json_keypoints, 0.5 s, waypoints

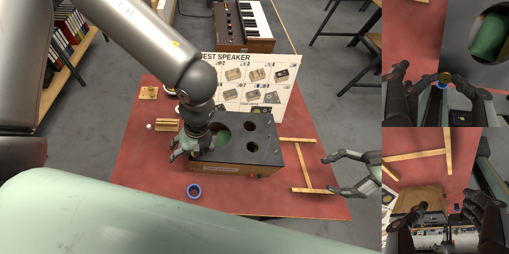R 363 -371 963, -6 57 -82, -99 -11 0, 70, tips 0 -45 145, 23 44 147, 0 43 147, -23 43 147. L 338 53 962, 0 0 -100, 26 -97 0, 20, tips 0 20 144, 23 -78 145, 0 -18 146, -23 -78 145. Base. Camera 122 13 1472, 52 12 -85, 23 -97 0
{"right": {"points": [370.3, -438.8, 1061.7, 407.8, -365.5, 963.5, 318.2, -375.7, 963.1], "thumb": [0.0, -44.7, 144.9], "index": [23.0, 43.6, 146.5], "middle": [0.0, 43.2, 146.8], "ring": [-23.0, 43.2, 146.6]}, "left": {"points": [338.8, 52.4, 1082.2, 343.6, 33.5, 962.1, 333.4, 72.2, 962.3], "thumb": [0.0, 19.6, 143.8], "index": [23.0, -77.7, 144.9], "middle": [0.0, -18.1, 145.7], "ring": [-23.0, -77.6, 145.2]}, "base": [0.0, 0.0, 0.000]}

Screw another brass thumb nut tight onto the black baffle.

{"right": {"points": [369.9, -438.0, 1062.3, 407.7, -364.6, 964.0, 317.4, -375.0, 963.6], "thumb": [0.0, -44.6, 145.4], "index": [23.0, 43.2, 146.5], "middle": [0.0, 43.3, 146.8], "ring": [-23.0, 43.7, 146.6]}, "left": {"points": [338.0, 51.7, 1082.8, 329.2, 43.5, 962.7, 346.7, 61.4, 962.8], "thumb": [0.0, -7.1, 130.9], "index": [23.0, -77.3, 145.0], "middle": [0.0, 21.4, 121.9], "ring": [-23.0, -77.5, 145.2]}, "base": [0.7, 0.0, 0.000]}
